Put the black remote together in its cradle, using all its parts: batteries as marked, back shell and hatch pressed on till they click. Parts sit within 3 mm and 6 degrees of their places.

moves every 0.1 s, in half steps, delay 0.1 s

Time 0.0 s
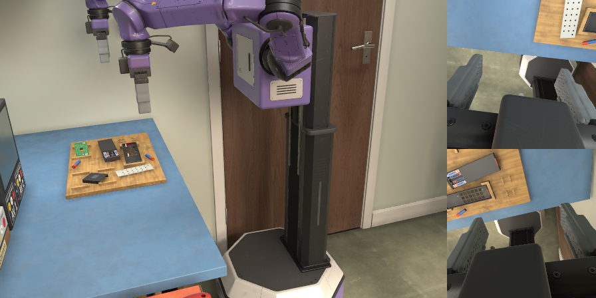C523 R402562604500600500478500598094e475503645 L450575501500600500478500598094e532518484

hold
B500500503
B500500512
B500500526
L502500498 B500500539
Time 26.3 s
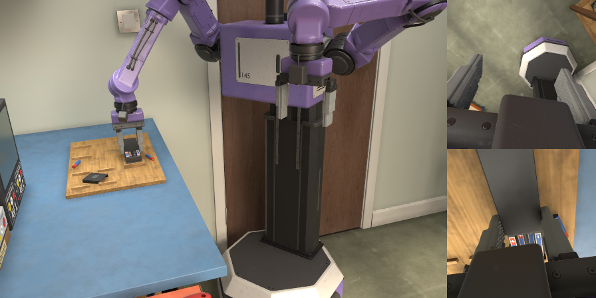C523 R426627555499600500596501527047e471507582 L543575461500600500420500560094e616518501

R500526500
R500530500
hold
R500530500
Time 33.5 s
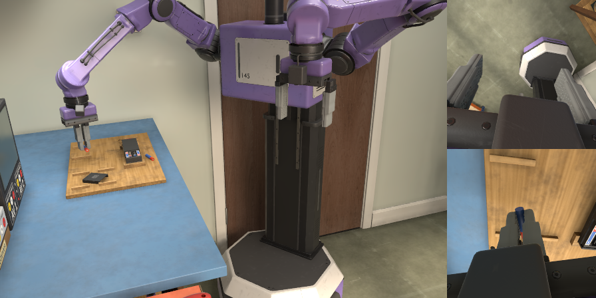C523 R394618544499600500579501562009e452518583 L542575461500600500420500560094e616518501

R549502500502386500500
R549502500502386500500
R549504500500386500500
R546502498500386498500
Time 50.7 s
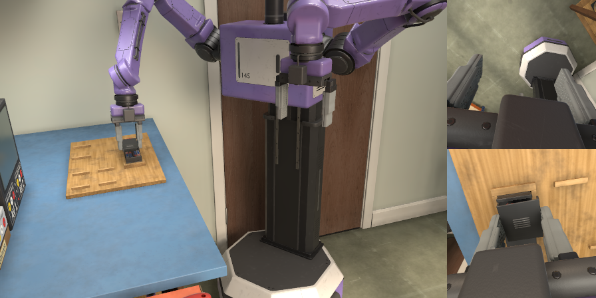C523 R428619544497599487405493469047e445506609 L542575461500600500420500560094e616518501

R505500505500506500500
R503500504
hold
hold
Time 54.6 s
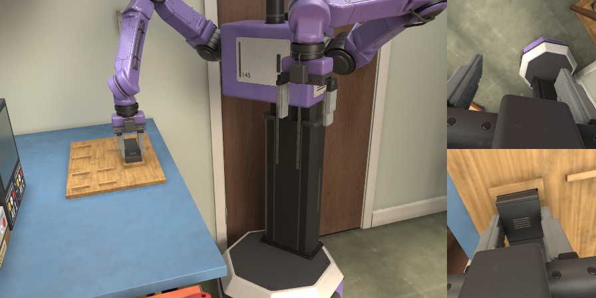C523 R428626546500600499404500473047e444511601 L543575461500600500420500560094e616518501

R502512500
R502504500
R500496500
hold
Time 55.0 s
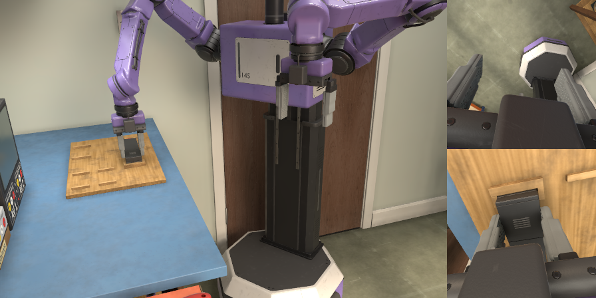C523 R428626546500600499404500473047e444510601 L542575461500600500420500560094e616518501

R500494500
hold
hold
hold
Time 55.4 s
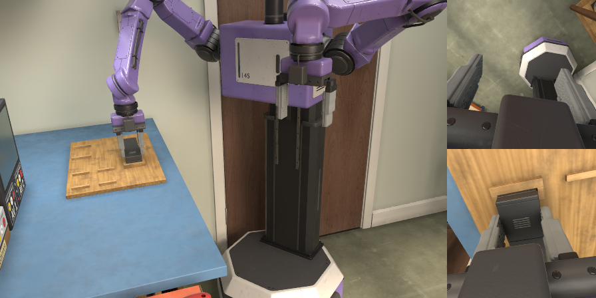C523 R428625546501600499404501473047e444510602 L542575461500600500420500560094e616518501

hold
R500502500
R500504500
R500506500
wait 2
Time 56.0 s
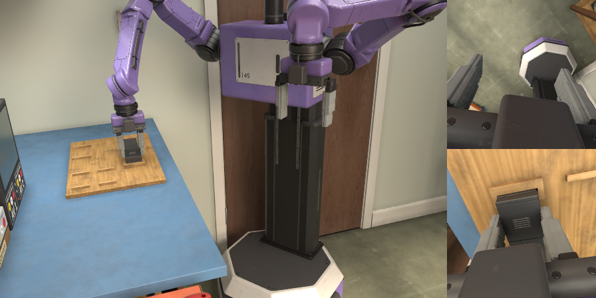C523 R428626546501600499404501473047e444510602 L542575461500600500420500560094e616518501

R500502500500500500517
hold
hold
hold
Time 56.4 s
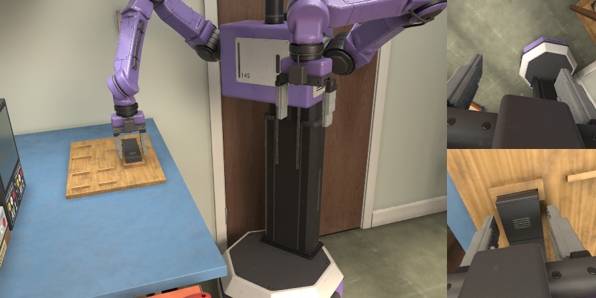C523 R428626546501600500404500473064e444510601 L542575461500600500420500560094e616518501

R500496500
R500482500
R502462500e502484524
R511432492
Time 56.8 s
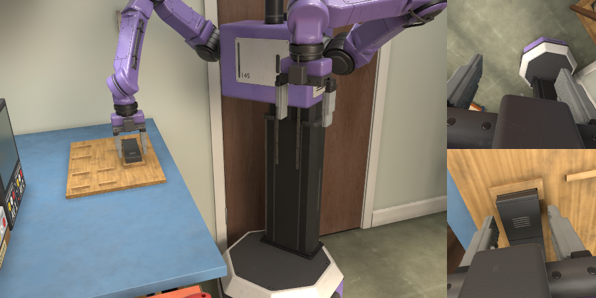C523 R428625546501600499404501473064e444510602 L542575461500600500420500560094e616518501

R522406484
R534388472
R543386466
R541402466 L500500500
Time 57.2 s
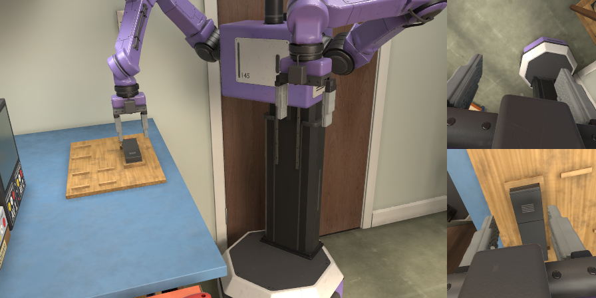C523 R432609543501600499404500473064e448504607 L542575461500600500420500560094e616518501

R534424472
R523448480
R514468487
R509482492
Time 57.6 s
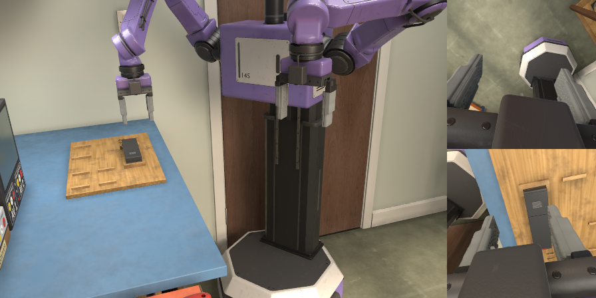C523 R438596538500600499404500473064e454499609 L542575461500600500420500560094e616518501

R505490495
hold
hold
hold
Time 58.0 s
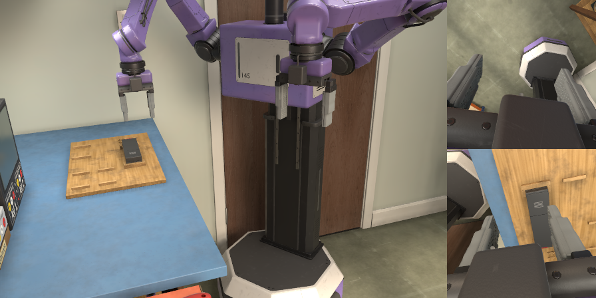C523 R439594537501600499404501473064e455498609 L542575461500600500420500560094e616518501

hold
hold
hold
hold
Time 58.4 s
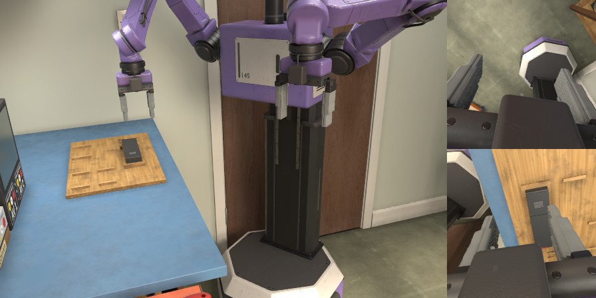C523 R439594537501600499404501473064e455498609 L542575461500600500420500560094e616518501

hold
hold
hold
hold
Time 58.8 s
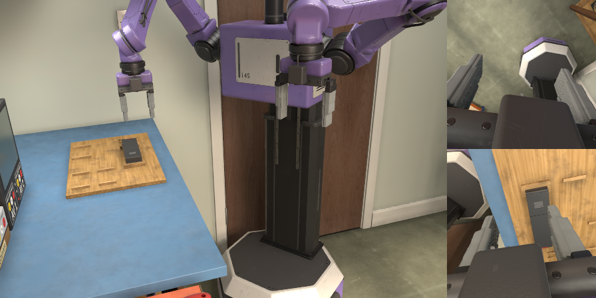C523 R439594537501600499404501473064e455498609 L542575461500600500420500560094e616518501

done
